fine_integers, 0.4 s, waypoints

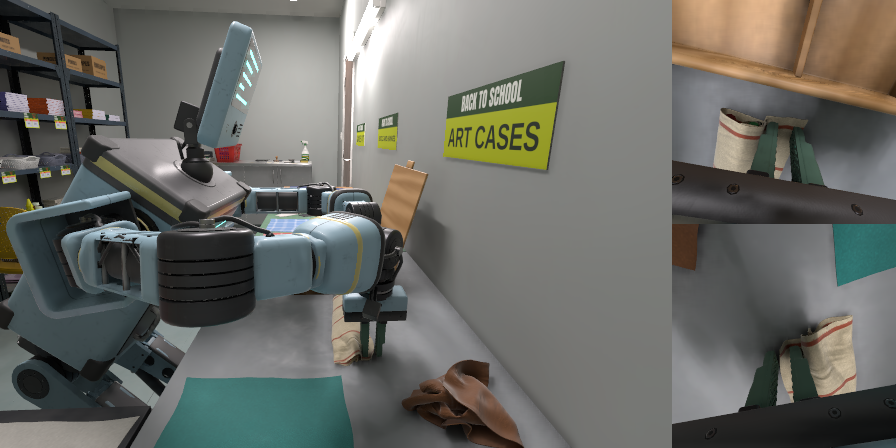R 550 -201 15, 0 6 -100, -100 -10 -1, 15. L 535 10 14, 0 -3 -100, 99 10 0, 15. Base. Camera 495 -791 398, -3 97 -23, 100 3 2
55030,-20102,1466,-22908,20761,621,1493,53498,986,1448,20929,23161,-339,1511,0,0,0

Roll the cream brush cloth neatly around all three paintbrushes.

55047,-20059,1077,-22905,20759,637,701,53510,983,1145,20929,23162,-208,714,-3,-13,0
